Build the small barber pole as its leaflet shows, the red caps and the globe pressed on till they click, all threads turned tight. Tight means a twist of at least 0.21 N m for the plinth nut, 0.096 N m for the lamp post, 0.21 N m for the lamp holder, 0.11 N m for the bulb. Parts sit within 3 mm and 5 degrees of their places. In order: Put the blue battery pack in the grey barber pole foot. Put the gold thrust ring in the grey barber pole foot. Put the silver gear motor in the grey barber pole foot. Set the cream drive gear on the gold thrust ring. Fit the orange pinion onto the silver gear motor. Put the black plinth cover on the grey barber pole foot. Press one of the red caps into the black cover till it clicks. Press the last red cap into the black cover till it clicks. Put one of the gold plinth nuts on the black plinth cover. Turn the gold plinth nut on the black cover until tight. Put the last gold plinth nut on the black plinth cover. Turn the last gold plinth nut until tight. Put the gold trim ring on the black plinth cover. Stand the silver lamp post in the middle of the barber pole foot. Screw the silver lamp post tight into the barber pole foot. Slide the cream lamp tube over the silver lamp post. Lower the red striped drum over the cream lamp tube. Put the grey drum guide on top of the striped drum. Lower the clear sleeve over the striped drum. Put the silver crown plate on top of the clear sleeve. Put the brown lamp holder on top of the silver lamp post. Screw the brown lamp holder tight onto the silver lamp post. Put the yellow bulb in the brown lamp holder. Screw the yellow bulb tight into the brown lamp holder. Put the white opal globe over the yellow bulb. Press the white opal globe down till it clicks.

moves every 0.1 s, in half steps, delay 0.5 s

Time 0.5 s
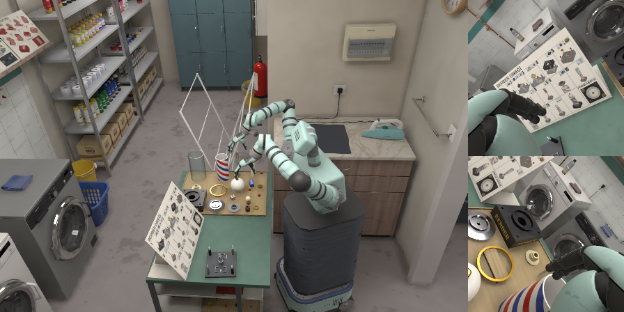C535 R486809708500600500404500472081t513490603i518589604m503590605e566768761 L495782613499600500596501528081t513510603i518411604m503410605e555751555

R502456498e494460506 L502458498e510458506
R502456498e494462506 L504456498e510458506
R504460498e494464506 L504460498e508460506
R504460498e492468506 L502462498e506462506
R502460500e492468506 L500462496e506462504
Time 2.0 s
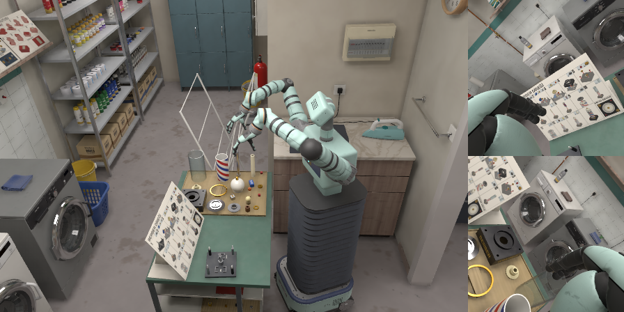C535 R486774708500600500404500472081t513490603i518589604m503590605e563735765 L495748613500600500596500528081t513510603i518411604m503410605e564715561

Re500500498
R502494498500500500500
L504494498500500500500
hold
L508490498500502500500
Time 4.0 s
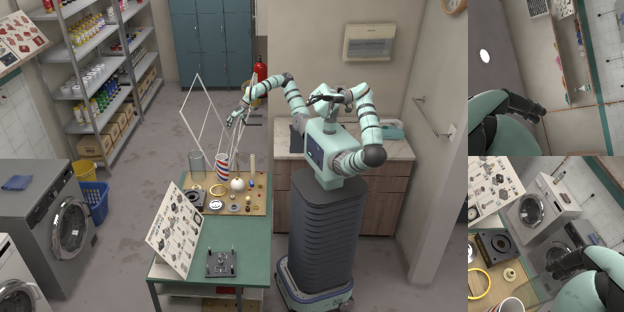C535 R486767708500600500404500472081t513490603i518589604m503590605e561727766 L576680579436533431575545451081t513510603i518411604m503410605e617707534

hold
hold
L504498498
L504496498
hold
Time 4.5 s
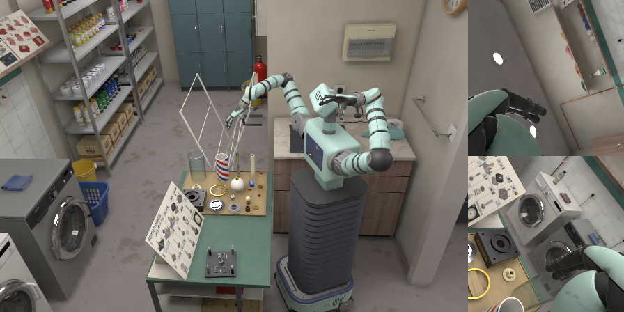C535 R485768708500600500404500472081t513490603i518589604m503590605e561727766 L584679576437521425575544450081t513510603i518411604m503410605e623711532

hold
hold
E496511
E487531
E480549
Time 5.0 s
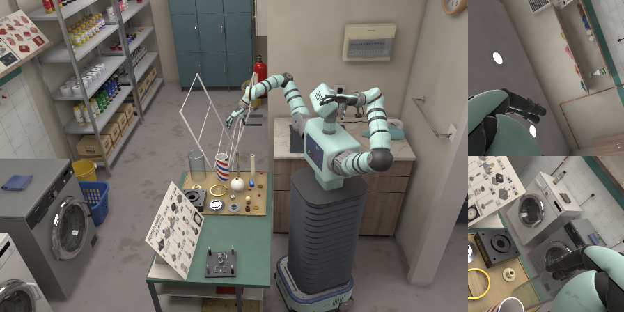C535 R486768708500600500404500472081t513490603i518589604m503590605e561727766 L584679576438521425575544450081t513510603i518411604m503410605e624711532

E479551
hold
hold
hold
hold
L502498498
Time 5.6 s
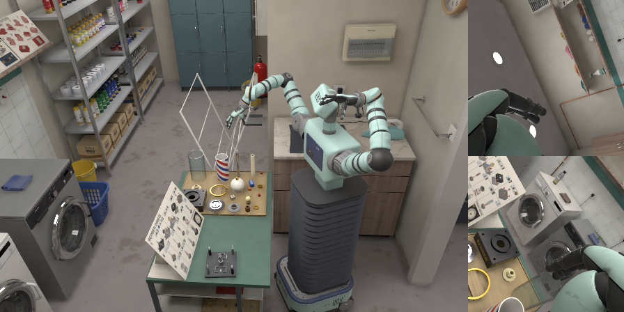C535 R486768708500600500404500472081t513490603i518589604m503590605e561727766 L584679576438521425575544450081t513510603i518411604m503410605e624711532

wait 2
B501501501
B505508503
B511518508
B518529513
B524539517
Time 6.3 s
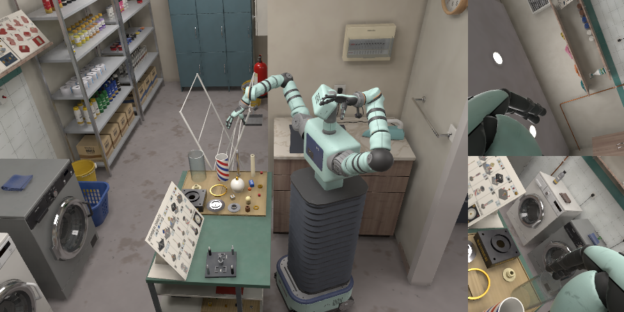C535 R486768708500600500404500472081t513490603i518589604m503590605e561727766 L584679576438521425575544450081t513510603i518411604m503410605e624711532

B529546520
B531551522
B532552522
B531551522
B528547520
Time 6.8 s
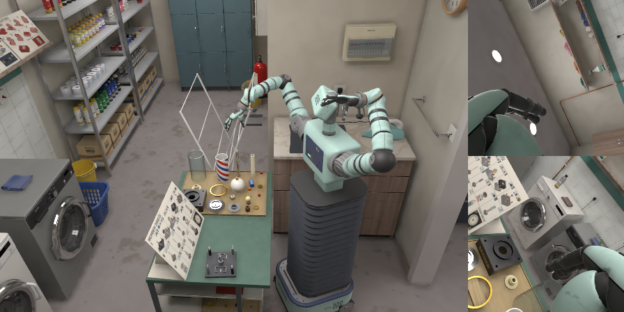C535 R483768700500600499405499470081t513490603i518589604m503590605e556727756 L585678570439520423576544452081t513510603i518411604m503410605e624711524

B524540517
B519531514
B513520509
B506509504
hold
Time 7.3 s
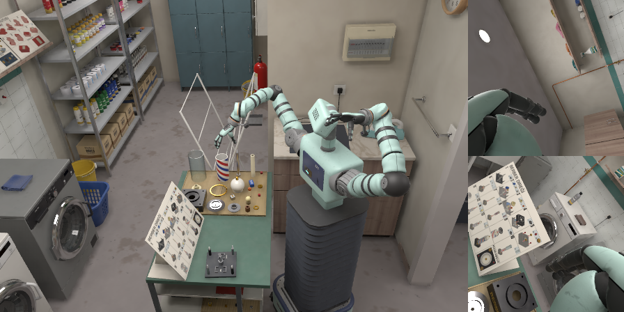C535 R470768655500600500408500462081t513490603i518589604m503590605e540727721 L582679533446521419580544459081t513510603i518411604m503410605e626711495

hold
hold
hold
hold
hold
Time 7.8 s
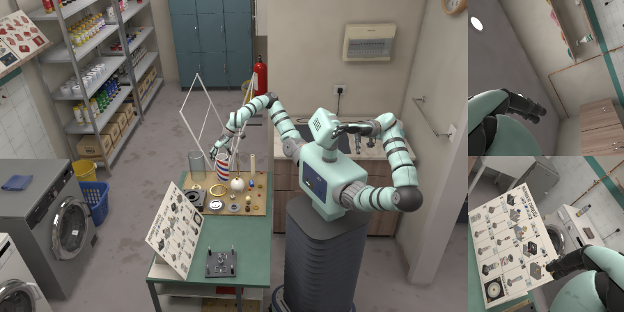C535 R466767631500600501409500458081t513490603i518589604m503590605e533727702 L583679515449522417581545462081t513510603i518411604m503410605e629710480

hold
hold
hold
R502490504
R502482500
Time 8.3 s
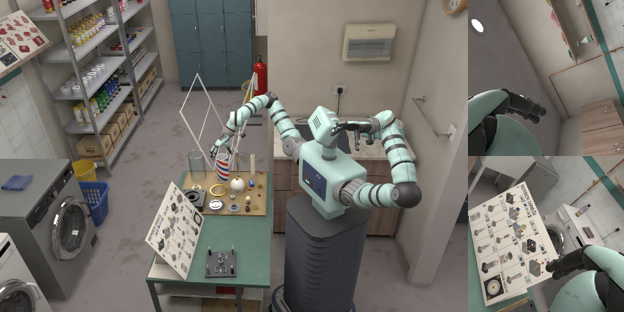C535 R466768634500600500409500458081t513490603i518589604m503590605e532727702 L584678518449521416581544462081t513510603i518411604m503410605e629711480

R500480496
R500482496
R500488498
hold
hold
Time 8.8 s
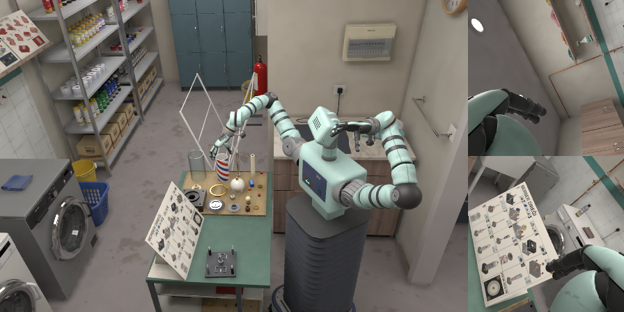C535 R466767634500600500409500458081t513490603i518589604m503590605e533727702 L583679518449521416581544462081t513510603i518411604m503410605e629711480

hold
hold
hold
R502494498
hold
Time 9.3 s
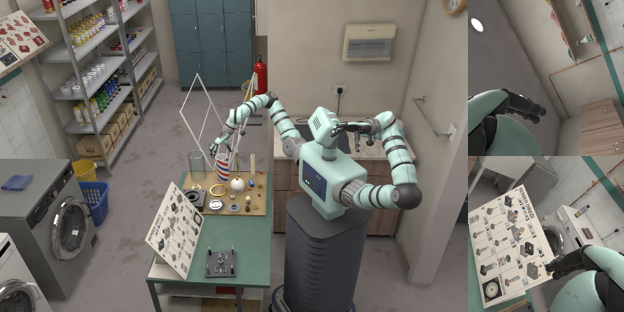C535 R466764634500600500409500458081t513490603i518589604m503590605e532726702 L583679517449521416581544462081t513510603i518411604m503410605e629711480

hold
hold
hold
Ri501500500
Rm501500500
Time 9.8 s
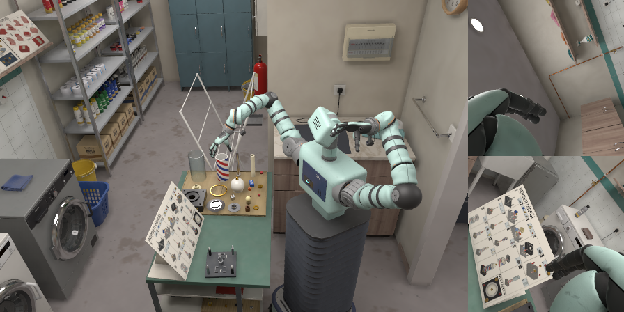C535 R466764634500600500409500458081t513490603i518589604m503590605e533726702 L583679517449521416581544462081t513510603i518411604m503410605e629711480

Ri502500500m502500500
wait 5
Re492514506
Re479534511
Re473542513
Re478534509
hold
hold
hold
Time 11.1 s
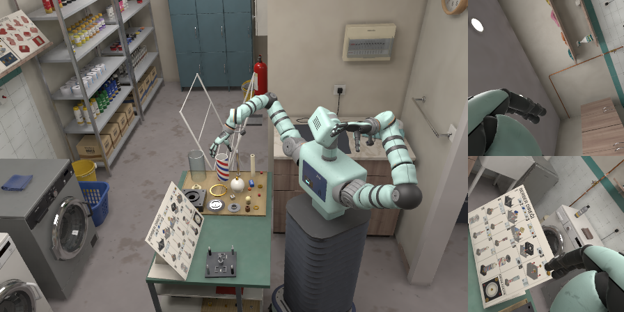C535 R466763634500600500409500458081t513490603i520589604m505590605e532728702 L584679517449521416581544462081t513510603i518411604m503410605e629711480

R502494498i500499501
R502484498t500506501i500491501m500494500
R500470500t500511501i500487501m500488500
R500450500t500508501m500488500e458538494
R500436500t500505500i500497499m500495500
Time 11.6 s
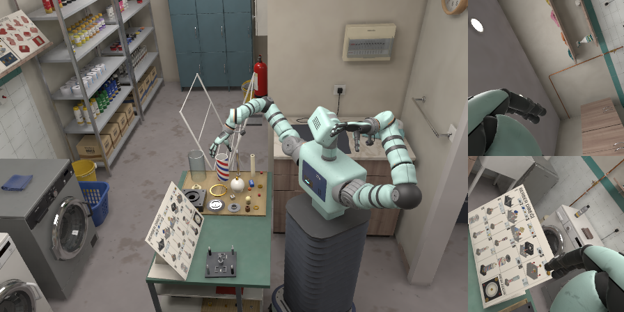C535 R466764634500600500409500458081t513490603i520589604m505590605e528734704 L583679517449521416581544462081t513510603i518411604m503410605e629711480

R502444498t500505500i500499500m500496500
R502460498t500512501i500495501m500495500
R502478498t500502500i500499500m500498500
Rt500511500i500494500m500495500
Rt500497499i500502499m500501500
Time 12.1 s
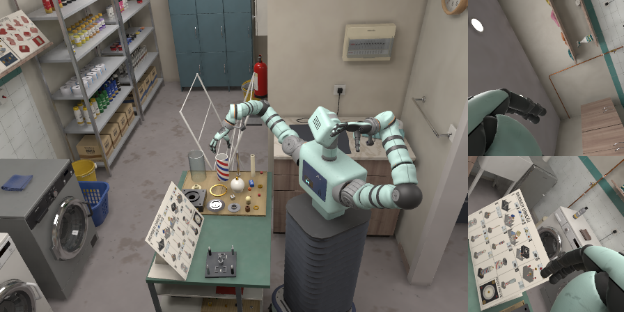C535 R466755634500600500409500458066t513499605i520576605m505579605e522739703 L583679517449521416581544462081t513510603i518411604m503410605e629711480

Ri500502500
hold
R498504498t500497500
R492520494502502500500e484518493
R483540487504504498500e469538488
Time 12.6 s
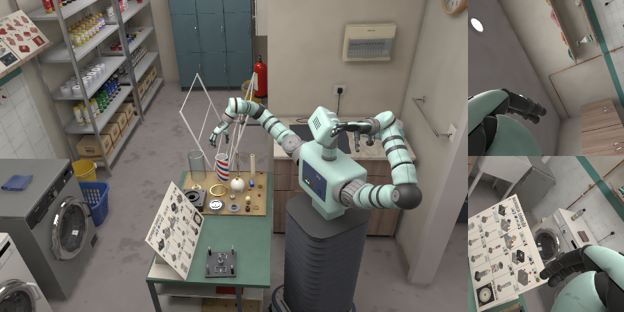C535 R466749633500600500409500458053t513508605i520573605m505574605e516742700 L583679517449521416581544462081t513510603i518411604m503410605e629711480

R475562483504508498500e459560484
R471584482504512500500e457584482
R469602488500518500500e461610478 Le500500502
R472614497494526500500e477634481
R479626513488536499500e499658478
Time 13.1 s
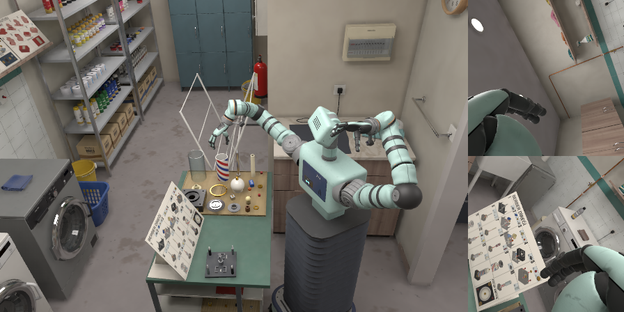C535 R465752633500600501409501459060t513503604i520576606m505576605e515744700 L584679517449521416581544462081t513510603i518411604m503410605e629711480

R488632535484550499500e529670479
R503636562482566499500e565672481
R523640593482578497500e599666481
R546638623488588495500e629648479
R575632644496596492500e647622476
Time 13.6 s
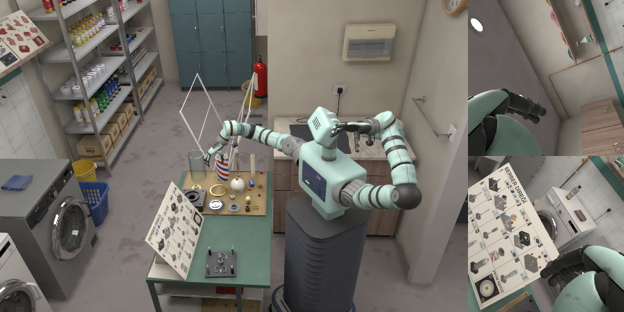C535 R457779630502600499403501476060t513503604i520576606m505576605e505770695 L583679517449521416581544462081t513510603i518411604m503410605e629711480

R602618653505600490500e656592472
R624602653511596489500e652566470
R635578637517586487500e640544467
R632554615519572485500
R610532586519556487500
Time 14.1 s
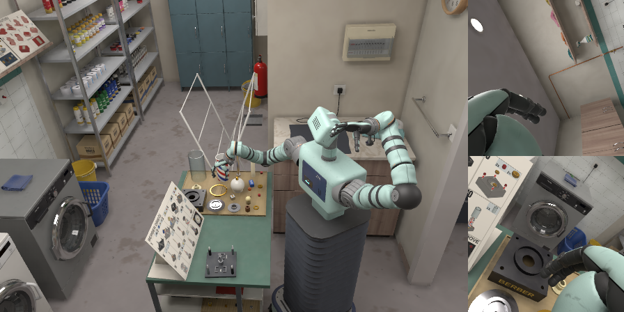C535 R462817654497598482410506544060t513503604i520576606m505576605e526815689 L583679517449521416581544462081t513510603i518411604m503410605e629711480

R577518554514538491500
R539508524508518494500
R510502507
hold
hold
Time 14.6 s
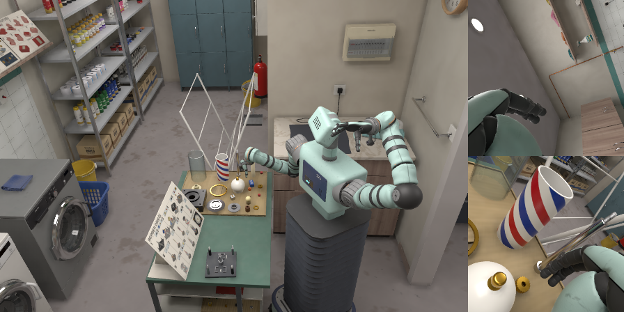C535 R496840691497600494469505595060t513503604i520576606m505576605e566832682 L584679517449521416581544462081t513510603i518411604m503410605e629711480

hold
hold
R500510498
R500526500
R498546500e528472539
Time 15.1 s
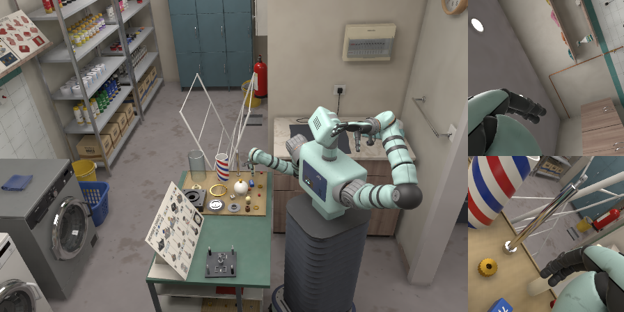C535 R504842697500600499481500598060t513503604i520576606m505576605e574832679 L584679517449521416581544462081t513510603i518411604m503410605e629711480

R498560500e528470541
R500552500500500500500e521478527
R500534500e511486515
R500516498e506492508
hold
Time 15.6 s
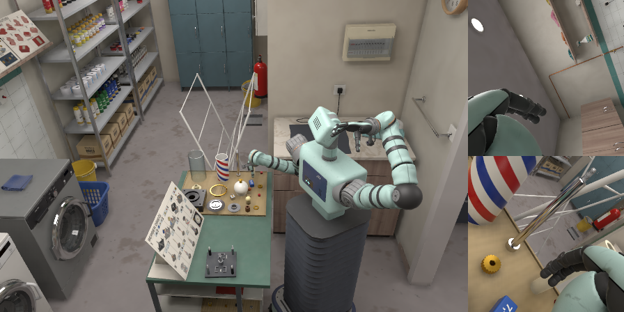C535 R504846697500600500481500598060t513503604i520576606m505576605e576831681 L584679517449521416581544462081t513510603i518411604m503410605e629711480

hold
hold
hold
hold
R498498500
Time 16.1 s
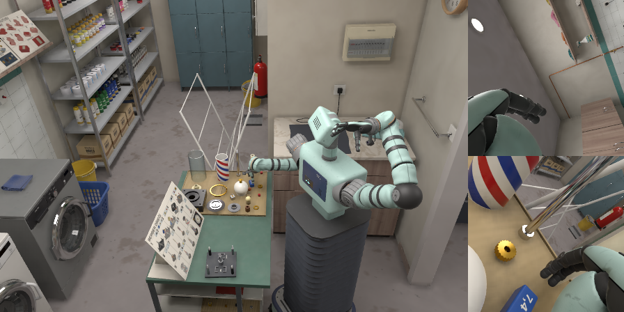C535 R504857697500600500481500598060t513503604i520576606m505576605e580826687 L584679517449521416581544462081t513510603i518411604m503410605e629711480

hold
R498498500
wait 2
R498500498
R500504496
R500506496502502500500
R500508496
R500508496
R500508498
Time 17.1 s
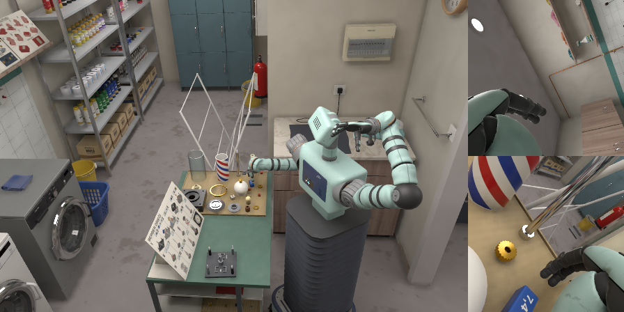C535 R503857697500600500481500598060t513503604i520576606m505576605e580826688 L584679517449521416581544462081t513510603i518411604m503410605e629711480

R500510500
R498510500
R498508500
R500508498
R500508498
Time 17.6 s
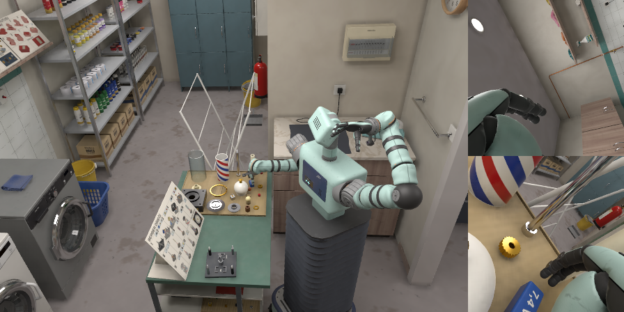C535 R504859696500600501482499598060t513503604i520576606m505576605e580826687 L584679517449521416581544462081t513510603i518411604m503410605e629711480

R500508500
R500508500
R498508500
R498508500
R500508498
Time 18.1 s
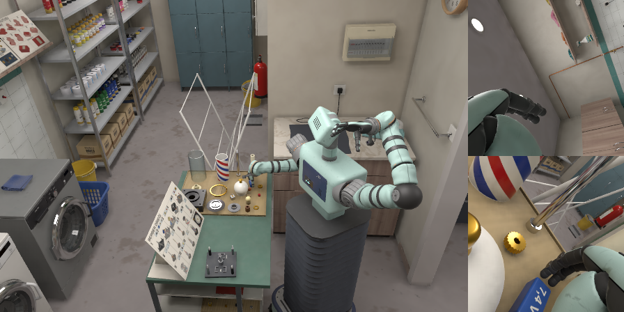C535 R504863696500600501482499598060t513503604i520576606m505576605e581826687 L584679517449521416581544462081t513510603i518411604m503410605e629711480

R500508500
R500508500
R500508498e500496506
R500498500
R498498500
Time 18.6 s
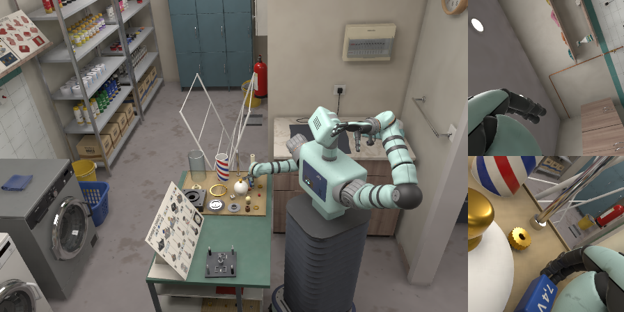C535 R503866696500600501482499598060t513503604i520576606m505576605e581825688 L584679517449521416581544462081t513510603i518411604m503410605e629711480

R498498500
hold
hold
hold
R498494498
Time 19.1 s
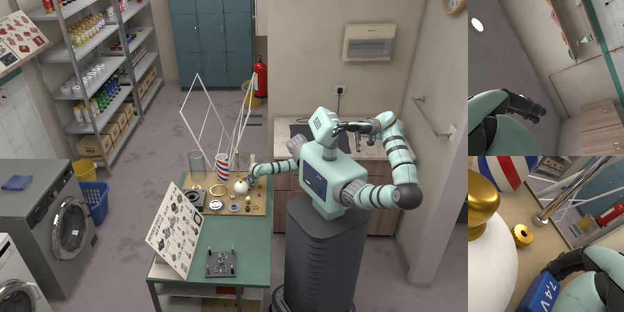C535 R504867696500600501482499598060t513503604i520576606m505576605e581825689 L584679517449521416581544462081t513510603i518411604m503410605e629711480

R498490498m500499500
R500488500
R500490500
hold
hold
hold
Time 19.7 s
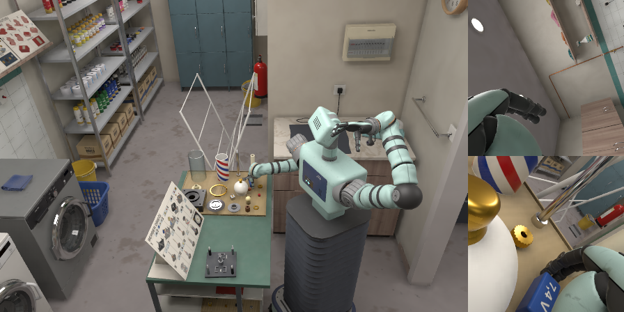C535 R504866696500600501482499598060t513503604i520576606m505576605e581825688 L584679517449521416581544462081t513510603i518411604m503410605e629711480

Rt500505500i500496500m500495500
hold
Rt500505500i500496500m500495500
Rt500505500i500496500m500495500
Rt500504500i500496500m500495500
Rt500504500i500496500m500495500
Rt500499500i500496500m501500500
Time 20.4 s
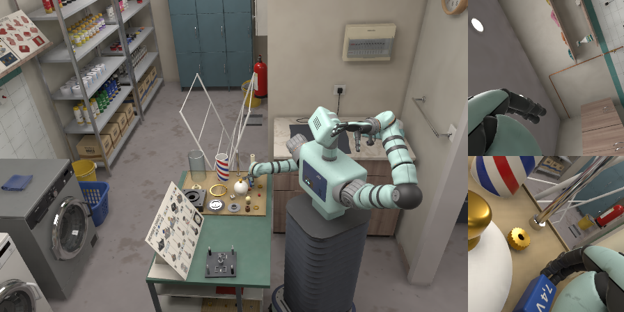C535 R504865696500600501482499598059t513503605i520575606m505574605e581825688 L584679517449521416581544462081t513510603i518411604m503410605e629711480

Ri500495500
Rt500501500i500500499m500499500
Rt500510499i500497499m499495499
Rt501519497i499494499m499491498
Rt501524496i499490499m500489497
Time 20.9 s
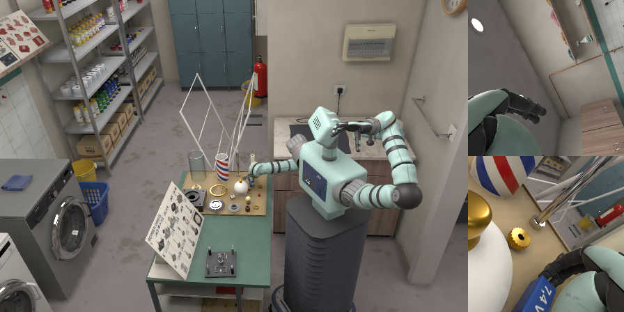C535 R504865696500600501482499598046t513509605i520569606m505568605e581825688 L584679517449521416581544462081t513510603i518411604m503410605e629711480

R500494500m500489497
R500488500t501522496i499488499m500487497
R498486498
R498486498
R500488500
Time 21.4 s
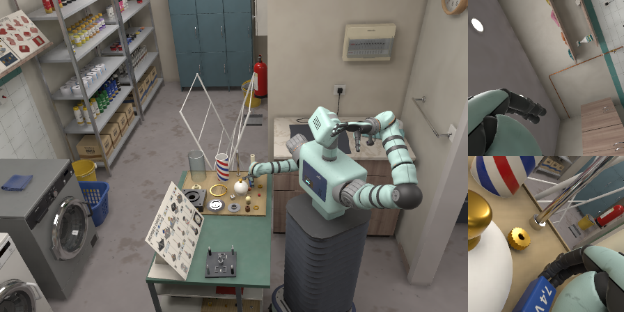C535 R504865696500600501482499598043t513511604i520567605m505567605e581825688 L584679517449521416581544462081t513510603i518411604m503410605e629711480

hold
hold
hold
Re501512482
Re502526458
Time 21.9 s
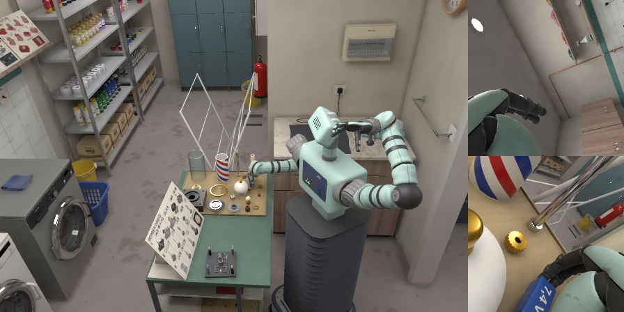C535 R504863696500600500482500598043t513511604i520566605m506566605e581826687 L584679517449521416581544462081t513510603i518411604m503410605e629711480

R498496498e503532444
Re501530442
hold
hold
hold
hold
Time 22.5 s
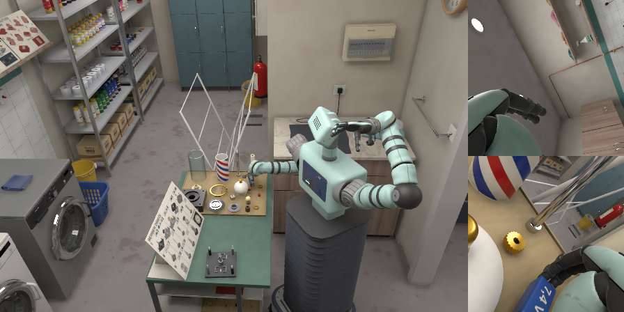C535 R504862696500600500482500598043t513511604i520566605m506566605e581828683 L584679518449521416581544462081t513510603i518411604m503410605e629711480

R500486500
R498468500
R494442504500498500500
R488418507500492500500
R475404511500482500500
